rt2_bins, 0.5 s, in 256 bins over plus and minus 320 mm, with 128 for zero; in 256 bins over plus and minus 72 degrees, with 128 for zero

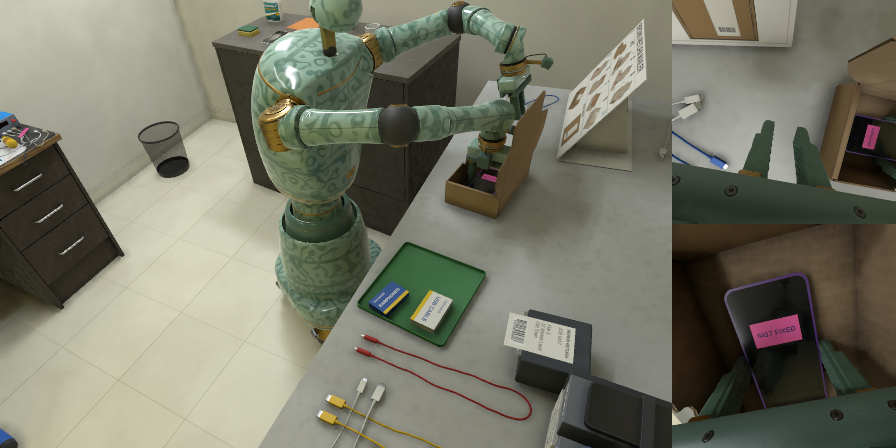R 584 12 15, -1 0 -100, 99 -14 -1, 71. L 611 213 129, 26 -4 -96, -15 -99 0, 22. Base. Camera 782 -1042 814, -42 62 -66, 87 48 -11

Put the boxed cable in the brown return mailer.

0 128 128 128 128 128 128 55 128 128 128 128 128 128 203 128 128 128
